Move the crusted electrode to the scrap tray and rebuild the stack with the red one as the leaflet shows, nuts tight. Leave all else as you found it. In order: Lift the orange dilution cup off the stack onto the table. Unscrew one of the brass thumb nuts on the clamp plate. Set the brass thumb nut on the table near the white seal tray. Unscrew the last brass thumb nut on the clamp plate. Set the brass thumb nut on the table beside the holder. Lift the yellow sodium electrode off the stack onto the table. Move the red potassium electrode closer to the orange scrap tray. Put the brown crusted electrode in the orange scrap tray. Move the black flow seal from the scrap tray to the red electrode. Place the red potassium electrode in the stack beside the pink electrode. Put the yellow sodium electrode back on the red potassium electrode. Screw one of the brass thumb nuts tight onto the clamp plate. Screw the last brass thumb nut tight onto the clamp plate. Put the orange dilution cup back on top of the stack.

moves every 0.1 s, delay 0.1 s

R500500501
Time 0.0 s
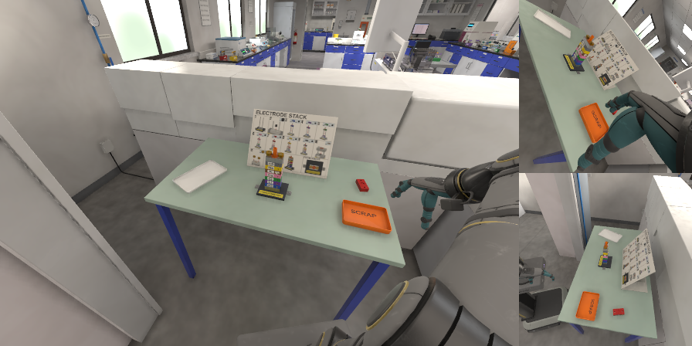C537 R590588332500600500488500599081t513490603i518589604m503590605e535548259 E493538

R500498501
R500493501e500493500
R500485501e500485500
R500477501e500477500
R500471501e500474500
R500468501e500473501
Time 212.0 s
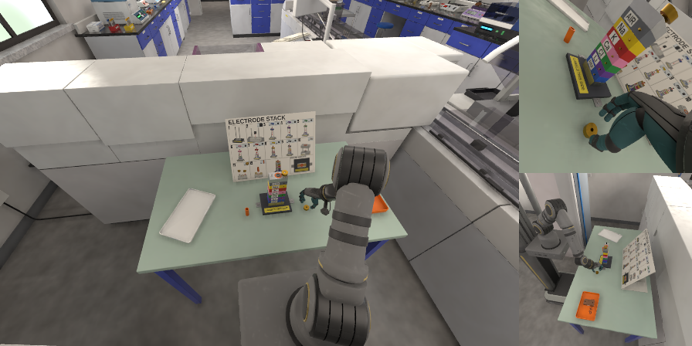C547 R552679369500600500433500574033t512517604i520562605m506563605e547567315 E492548

R500520500
R500518500
R500512500
hold
hold
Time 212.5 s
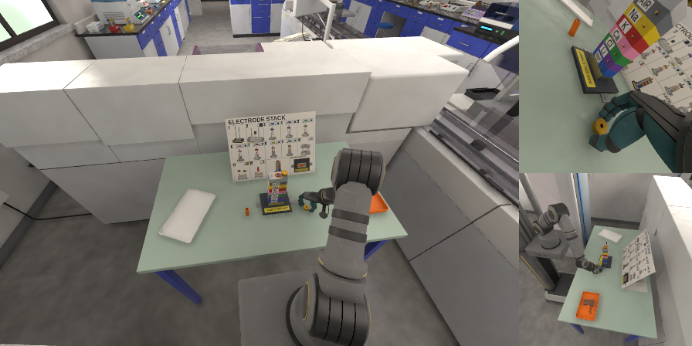C547 R552685369500600499432500573033t512517604i520562605m506563605e549572318 E492548

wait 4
Rt500505500i500495500m500495500
hold
Ri500495500m500495500
Rt500504500i500495500m500495500
Ri500496500m500495500
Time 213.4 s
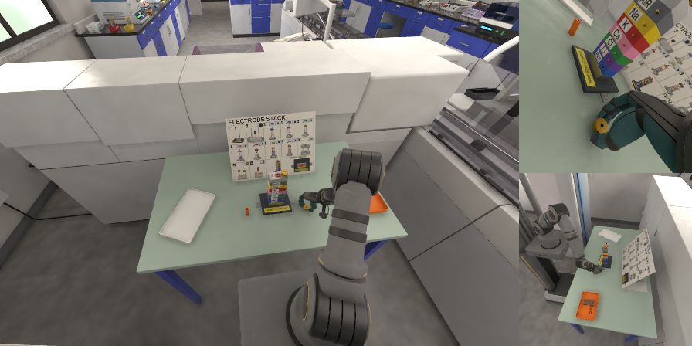C547 R552685369500600499432500573024t512521604i520557605m506558605e549572318 E492548

Rt500503500
Ri499498499m500498499
R500500500t501509498i499496499m499496498
Rt502514496i499494498m499494497
hold
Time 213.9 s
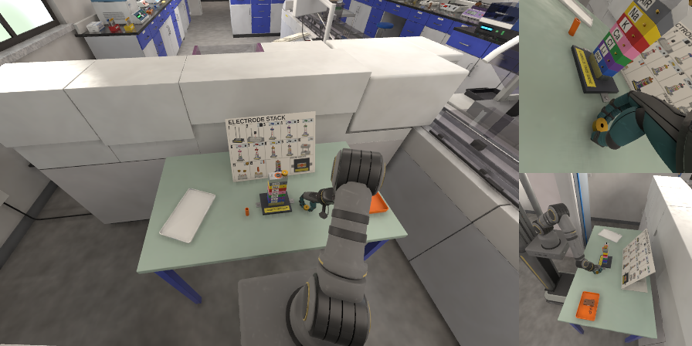C547 R552685369500600499432500573019t512523604i520554605m505555605e549572318 E492548

Rt501514496i499493498m500493498
R500500501501500500500
R500493501
R500480501m500493497e492488492
R499461500500497500500
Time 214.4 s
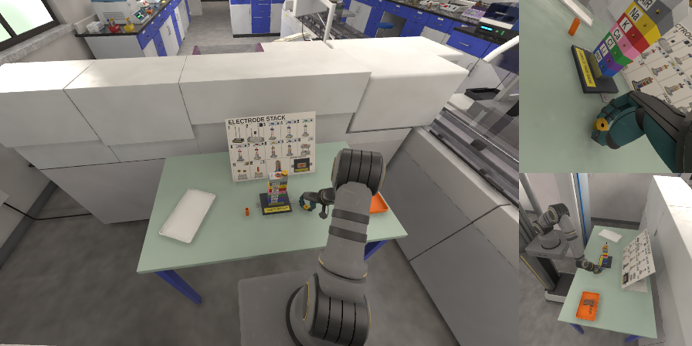C547 R552684370500600500432500573017t513524604i520554605m505554605e548570317 E492548

R497443500500494500500
R494431501500492500500
R490424502500490500500
R483423503499488500500
R477424504499487500500
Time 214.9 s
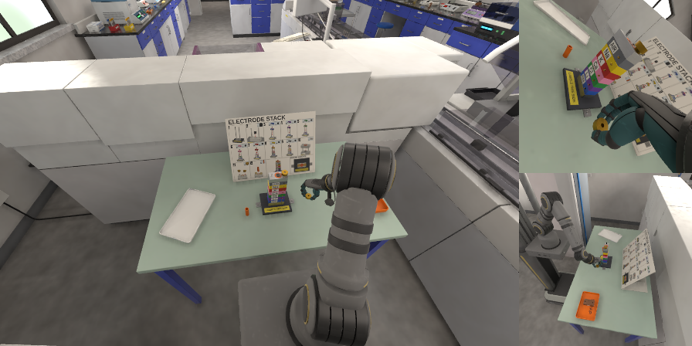C547 R549658370500600501425499566017t513524604i520553605m505554605e541557304 E492548

R469428505499486500500
R461432506499486500500
R451441508500487500500
R441452510500487500500
R437471510500489500500
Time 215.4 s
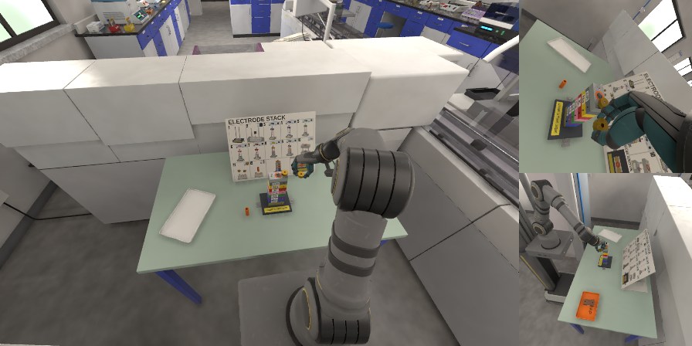C547 R536631372500600501414500552017t513524604i520553605m505554605e537551295 E492548

R438493510499490501500
R451512508500493501500
R469522506500495501500t500514496
R486521503
hold
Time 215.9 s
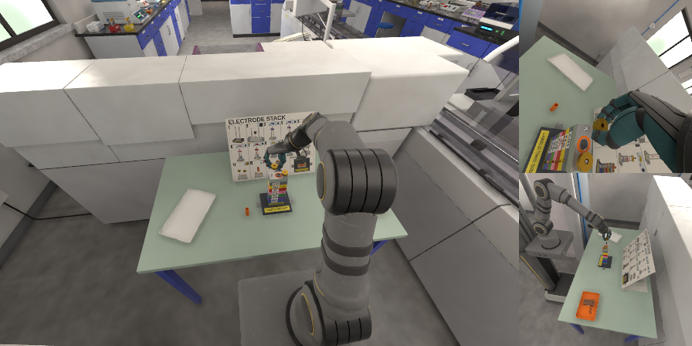C547 R512629376500600500408500539017t512524604i520553605m505554605e532552297 E492548

R500505500
hold
R501500500500499500500
hold
hold
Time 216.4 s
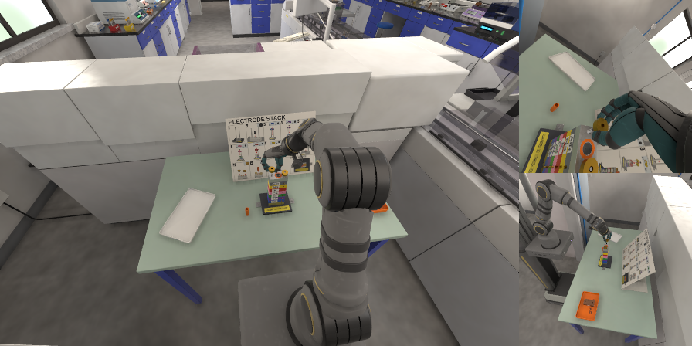C547 R512631376500600500408500539017t512524604i520553605m505554605e532552298 E492548

hold
R501501500
R501503499
R501504499
R501504500
R501504500
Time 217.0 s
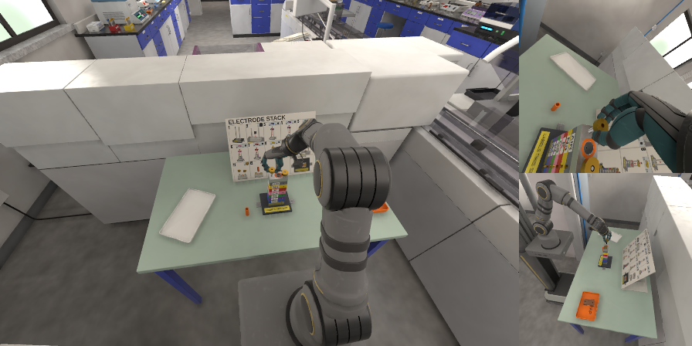C547 R512632376500600500408500538017t512524604i520553605m505554605e532553298 E492548

R500504500
R500504500
R500503500
R501504500
R501504500
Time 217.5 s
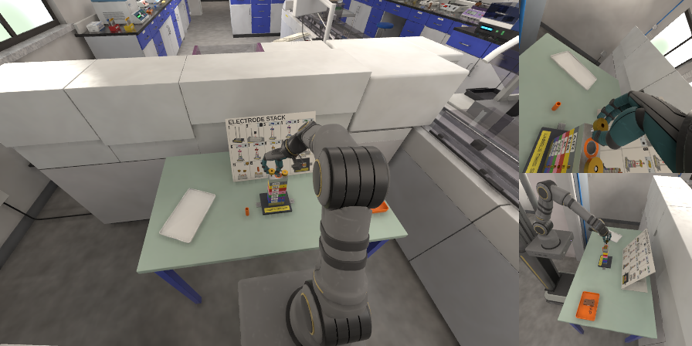C547 R512634376500600500408500538017t512524604i520553605m505554605e532553299 E492548

R501505500
R500505501
R500506501
R500506500
R501505500
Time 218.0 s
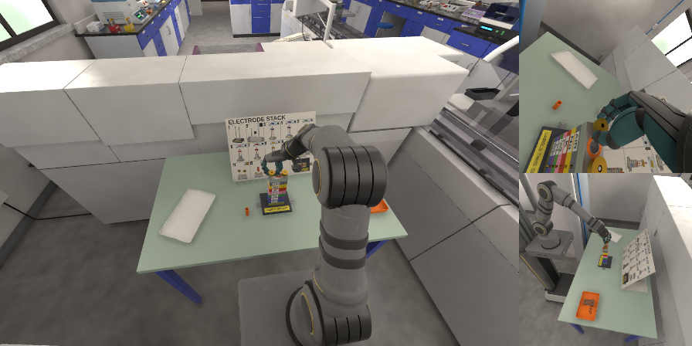C547 R512636376500600500408500538017t512524604i520553605m505554605e532553300 E492548

hold
R500500501
hold
hold
R500500500
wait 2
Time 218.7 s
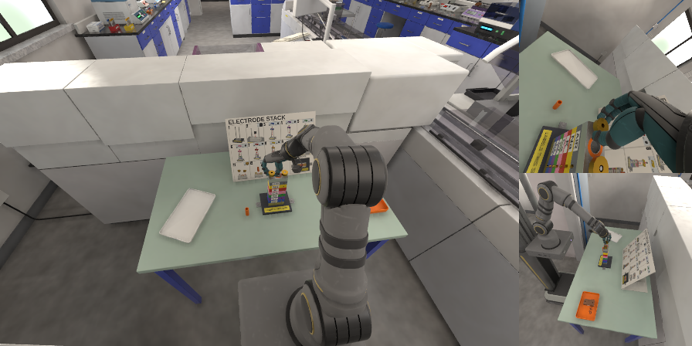C547 R512637376500600500408500538017t512524604i520553605m505554605e532553300 E492548

R498499508t501508498i500497499m500496499
R495499514t500501500i500499500m500499500
R491499517t500499500i500501500m500501500
R489499515t498501499i500502500m500504500
R492500505t499502499i500503500m500504500
R497499494t500503499i500504500m500504500
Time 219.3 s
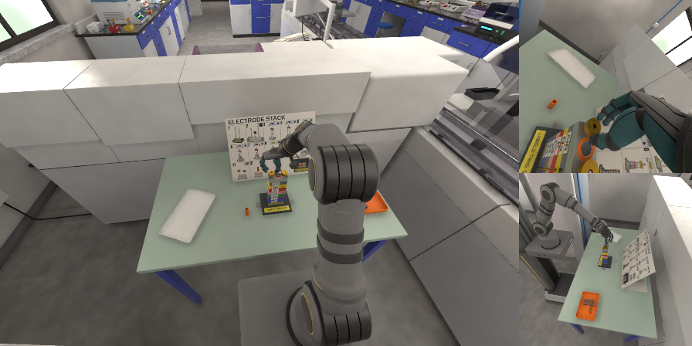C547 R510636380500600500408500538025t511516605i520553605m505554605e531555303 E492548

R499499487t502500499i500506500m500505500
R497499485t505499500m500505500
R491499487t507499500i500504500
R486499490t509502501
R483499496t509506500
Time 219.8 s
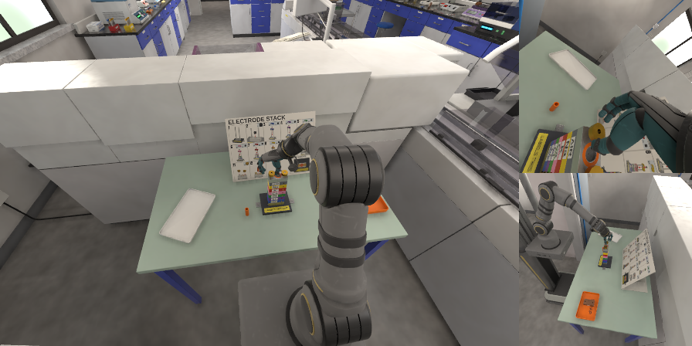C547 R508636376500600501408500538038t509511604i520561605m506561605e531553299 E492548

R483500503t507509500
R487500510t504511499
R492500514t500510499
R500500515t497506499
R506500514t495503500
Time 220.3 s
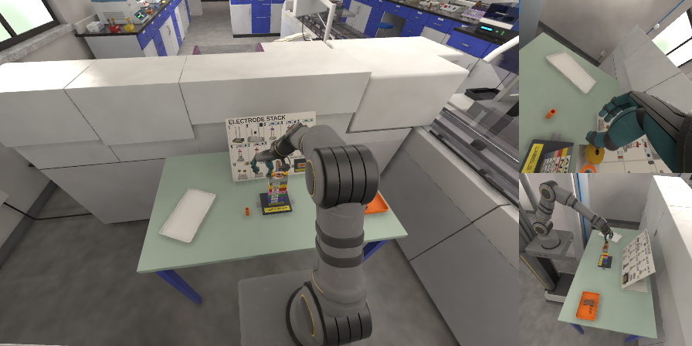C547 R503636378500600500408500538030t519519604i520561605m506562605e530554301 E492548

R511500511t496498501
R515500506t495495501
R516500500t496494501
R516500494t496491501
R512501488t498489501
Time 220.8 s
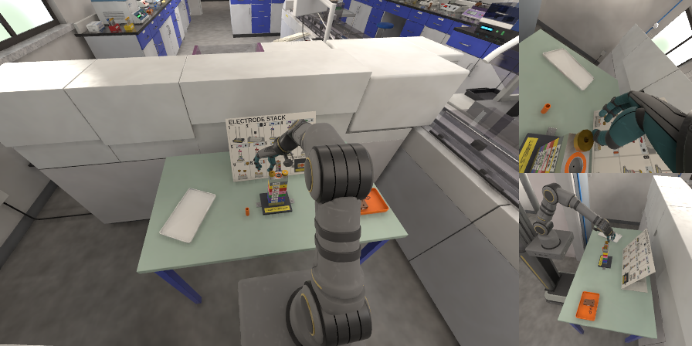C547 R507636381500600500408500538024t511525603i520561605m506562605e531556303 E492548

R506501484t501488501
R499501483t503490501
R492500485t506494501
R487500490t507498501
R484499496t508502501
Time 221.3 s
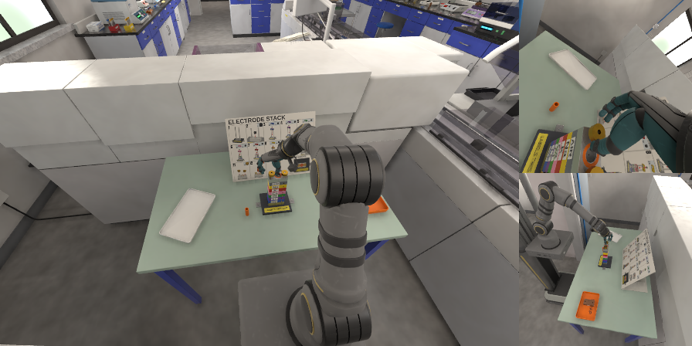C547 R508637377500600501408500538038t508510604i520561605m506562605e531554300 E492548

R484499503t506506500
R486500509t504509500
R492500514t501512499
R498500516t498513499
R505500516500500500500t495511499
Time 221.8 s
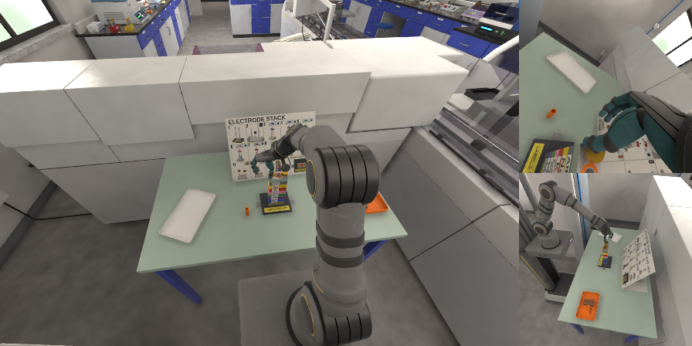C547 R503636378500600500408500538036t521513605i520561605m506562605e530555302 E492548

R512500513t493506499
R516501506t491501500
R517500500t492498500
R515500494t493494501
R512500489t496490501
